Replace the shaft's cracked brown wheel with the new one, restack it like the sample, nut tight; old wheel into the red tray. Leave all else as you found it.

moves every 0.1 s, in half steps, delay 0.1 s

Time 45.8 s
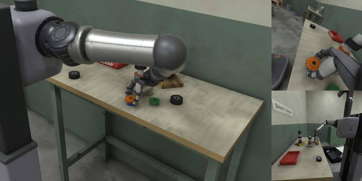C529 R502642492469594487461500592043t513511604i520566605m506566605r491536547e522562415

Rt500499500i500501500m500501500
R499494502t500498500i500502500m500502500
R503468503t500497500i500503500m500503500
R511436505t500496500i500504500m500504500
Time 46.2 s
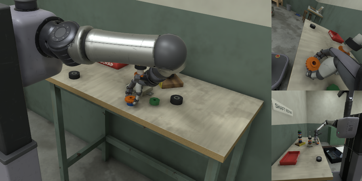C529 R502641492469594487461500592046t513509604i520568605m506567605r491536547e522562415

R531410514t500496500i500506500m500506500r500499504e489500474
R552398522
R568394530r500499505
R577392536r500499505
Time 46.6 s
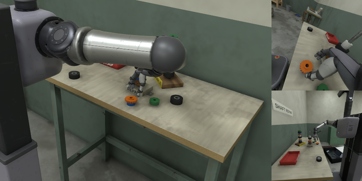C529 R506630493469594487461500592056t513505604i520573605m506573605r491535550e521562411

R574392550
R565398566
R549416593r500500501
R528440613
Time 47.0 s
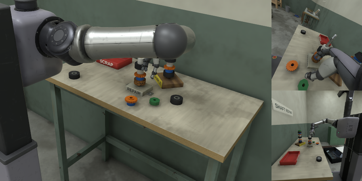C529 R518613500469594486461500592057t513504604i520574605m506574605r492534555e522554417

R501468620
R478492612
R459510577
R448522540
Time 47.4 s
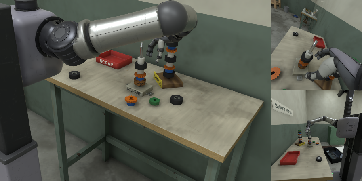C529 R521606517468594486461500592057t513504604i520574605m506574605r492534555e524546436

R441528507
R443528489
R458518487
R475510492
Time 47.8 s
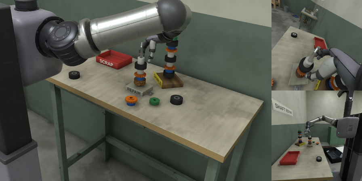C529 R513610522469594486461500592057t513504604i520574605m506574605r492534555e523545439

R489504496
hold
hold
hold
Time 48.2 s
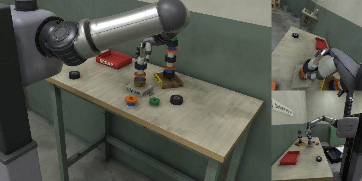C529 R510612521469594487461500592057t513504604i520574605m506574605r492534555e523545438

Rt500509500i500492500m500492500
R497496501t500512500i500488500m500488500
Rt500512500i500488500m500488500
Rt500511500i500488500m500488500
R498498499t500510500i500487500m500488500
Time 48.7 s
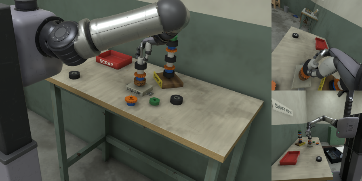C529 R510612521468594487461500592034t513516605i520562605m506562605r492534555e523545438

R498500499t500510500i500491500m500490500
Rt500506500i500494500m500497500
Rt501503499i499498499m499499499
Rt501508497i499496498m499497498r500500498
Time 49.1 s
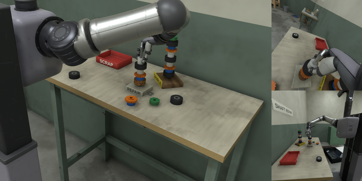C529 R510611521469594487461500592022t512521605i521555606m506555606r492534555e523545438

R498496499t501512496i498494497m499495497
R498466499t501511497i499494498m500495498r500500497
R497428501t501512497i499492498m500494498
R497394501r500500498e487470481
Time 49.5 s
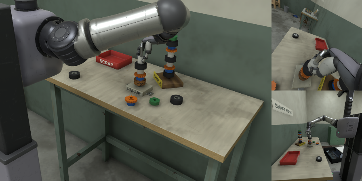C529 R510609521468594487461500592020t513522604i520555605m505554605r492534553e523545438

R496380501r500500498
R498408499
R498444499r500500498
hold
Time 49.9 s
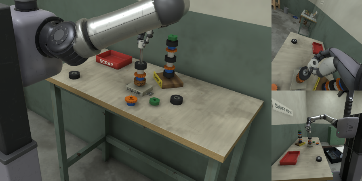C529 R510593521469594487461500592020t512521604i521554605m505554605r492534550e521540435

Rr500501498
hold
hold
R497482501
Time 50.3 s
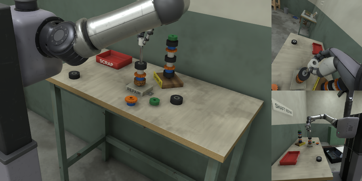C529 R510592521469594487461500592020t512521604i521554605m505554605r492535548e521539435

R498468499r500501499
R504466489
R512480474
R526512449
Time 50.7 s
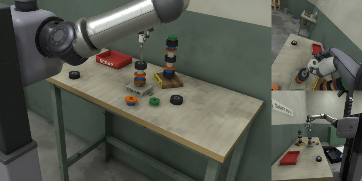C529 R511588520469594487461500592020t512521604i521554605m505554605r492536547e520538434

R539542428
R548566414
R552580407
R550588407
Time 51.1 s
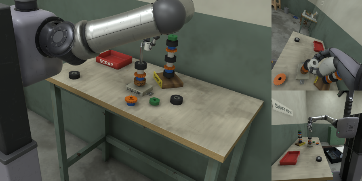C529 R517594509468594487461500592020t512521604i521554605m505554605r492536547e521543426

R549592409
R549596410
R548600412
R545602416
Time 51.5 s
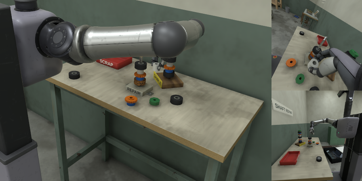C529 R525609494468594487461500592020t512521604i521554605m505554605r492536547e521554415

R544606417
R544606419
R541606423
R534600437
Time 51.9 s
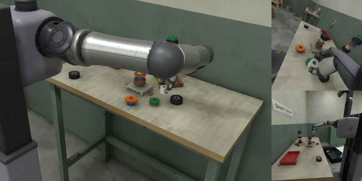C529 R532626481468594487461500592020t512521604i521554605m505554605r492536547e519564408

R522590455
R514574475
R506558487
R501538496
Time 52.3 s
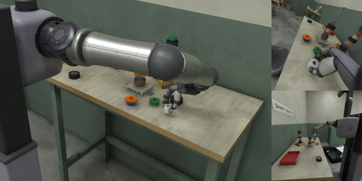C529 R536640474468594487461500592020t512521604i521554605m505554605r492536547e520566408

hold
hold
hold
hold
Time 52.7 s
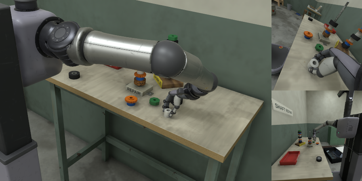C529 R536643474469594487461500592020t512521604i521554605m505554605r492536547e521565411

R500498500t501509498i499494499m500496499
Rt500503500i499498500m500499500
Rt500499500i500501500m500501500
R497496501t500498500i500502500m500502500
R498472508t500497500i500503500m500504500
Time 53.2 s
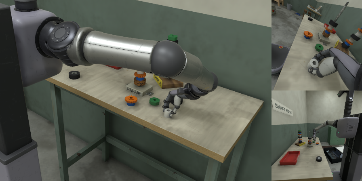C529 R537643473469594487461500592023t512520605i521555606m505555605r492536547e521565411

R496446520t500496500i500504500m500505500
R495428549t500489500i500513500m500512500r500499504
R492424579t500483500i500519500m500519500
R490426606t500486500r500499505
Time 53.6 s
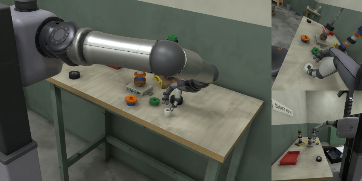C529 R536636478469594487461500592039t512513605i521565606m505564606r492535549e520564410

R483428621i499509499r500499504
R475432628r500499504e516450591
R464434629e511458591
R452438627
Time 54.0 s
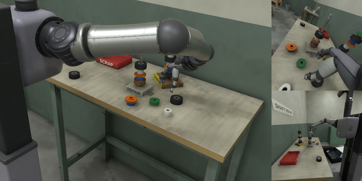C529 R534624496469594486461501592063t512501605i520577605m505577605r492534555e524555423

R442442625
R432450619
R423460606
R421480574
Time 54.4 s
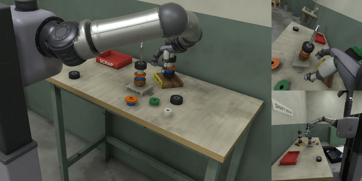C529 R526616516469594486461501592064t512501605i520577605m505577605r492534555e524549437

R421498538
R427512507
R437520489
R454518486
